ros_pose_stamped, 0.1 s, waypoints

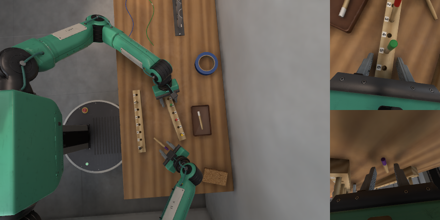R 532 -66 26, -46 45 -77, -69 -72 0, 42. L 567 151 22, 14 -51 -85, -96 -26 0, 54. Camera 539 33 977, 0 8 -100, 100 -7 0
right_pose: {position: {x: 0.5320, y: -0.0664, z: 0.0258}, orientation: {x: -0.872, y: 0.351, z: 0.316, w: 0.129}}
right_gripper: {position: 0.0417}
left_pose: {position: {x: 0.5670, y: 0.1508, z: 0.0223}, orientation: {x: 0.764, y: -0.583, z: 0.218, w: 0.169}}
left_gripper: {position: 0.0544}

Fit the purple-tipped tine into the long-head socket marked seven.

right_pose: {position: {x: 0.5313, y: -0.0651, z: 0.0142}, orientation: {x: -0.870, y: 0.355, z: 0.315, w: 0.131}}
left_pose: {position: {x: 0.5668, y: 0.1521, z: 0.0412}, orientation: {x: 0.766, y: -0.582, z: 0.218, w: 0.167}}
